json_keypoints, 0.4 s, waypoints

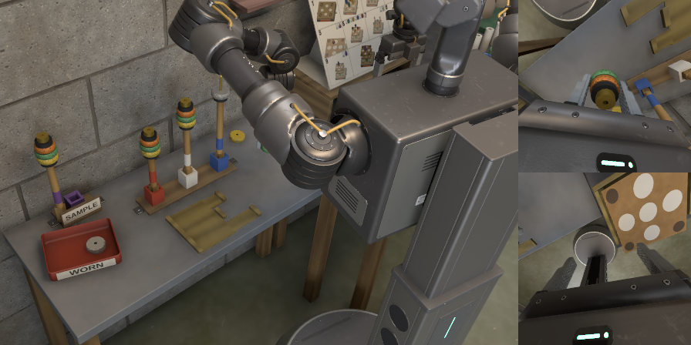R 358 -200 1046, 0 0 -100, 0 -100 0, 110. L 439 111 866, 0 0 -100, 53 85 0, 49. Base. Camera -554 767 1850, 62 -39 -68, -49 -87 6
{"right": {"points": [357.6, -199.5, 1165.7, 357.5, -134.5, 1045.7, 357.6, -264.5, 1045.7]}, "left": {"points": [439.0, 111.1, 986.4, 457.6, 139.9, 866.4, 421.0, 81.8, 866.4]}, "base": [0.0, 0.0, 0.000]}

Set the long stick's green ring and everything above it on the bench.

{"right": {"points": [357.6, -199.1, 1165.8, 357.6, -134.2, 1045.8, 357.7, -264.2, 1045.9]}, "left": {"points": [434.9, 108.5, 905.1, 453.3, 132.0, 785.1, 417.6, 83.8, 785.2]}, "base": [0.1, 0.0, 0.000]}
